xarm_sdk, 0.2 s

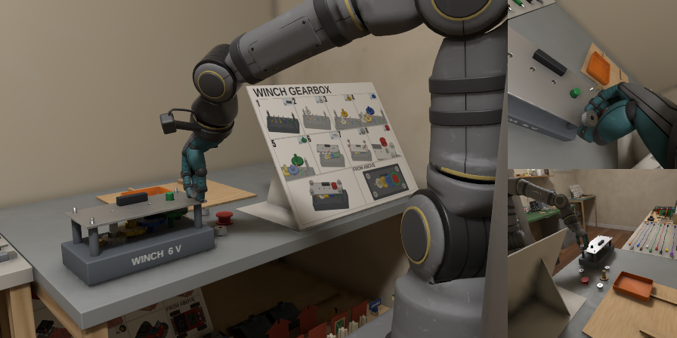R 443 95 99, -3 0 -100, 95 -32 -3, 23, tips 12 23 104, 20 59 105, 5 58 105. Base. Camera -160 508 290, 73 -65 -20, -67 -75 -1
arm.set_servo_cartesian([443.3, 95.0, 98.9, -178.3, 0.4, 71.6])
arm.set_gripper_position(241)
arm.move_thumb(12.1, 23.2, 104.0)
arm.move_index(19.7, 58.8, 105.1)
arm.move_middle(4.6, 58.4, 105.4)
base.move(0.0, 0.0, 0.0)

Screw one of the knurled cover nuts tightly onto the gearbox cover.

arm.set_servo_cartesian([446.8, 93.5, 103.3, -180.0, -0.1, 102.3])
arm.set_gripper_position(274)
arm.move_thumb(12.2, 21.2, 104.0)
arm.move_index(19.8, 59.8, 105.1)
arm.move_middle(4.6, 59.8, 105.5)
